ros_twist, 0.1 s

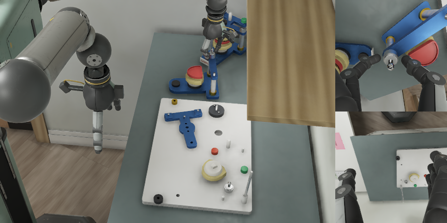R 351 -134 379, 0 0 -100, 0 100 0, 126, tips 0 -75 145, 23 74 147, 0 74 147, -23 74 147. L 626 523 132, -1 -1 -100, -59 -81 1, 36, tips 0 28 145, 23 -102 129, 0 -26 146, -23 -102 129. Base. Camera 585 -939 1223, -6 72 -70, 100 9 0

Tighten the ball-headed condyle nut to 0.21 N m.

right_twist: {linear: {x: 0.000, y: 0.000, z: 0.000}, angular: {x: 0.00, y: 0.00, z: 0.00}}
right_gripper: {position: 0.126}
right_thumb: {thumb_x: 0.000, thumb_y: 0.000, thumb_z: 0.000}
right_index: {index_x: 0.000, index_y: 0.000, index_z: 0.000}
right_middle: {middle_x: 0.000, middle_y: 0.000, middle_z: 0.000}
right_ring: {ring_x: 0.000, ring_y: 0.000, ring_z: 0.000}
left_twist: {linear: {x: 0.002, y: 0.000, z: -0.005}, angular: {x: 0.04, y: -0.03, z: 0.06}}
left_gripper: {position: 0.031}
left_thumb: {thumb_x: 0.000, thumb_y: -0.026, thumb_z: 0.000}
left_index: {index_x: 0.000, index_y: 0.000, index_z: 0.000}
left_middle: {middle_x: 0.000, middle_y: 0.021, middle_z: 0.000}
left_ring: {ring_x: 0.000, ring_y: 0.000, ring_z: 0.000}
cmd_vel: {linear: {x: 0.000, y: 0.000}, angular: {z: 0.00}}
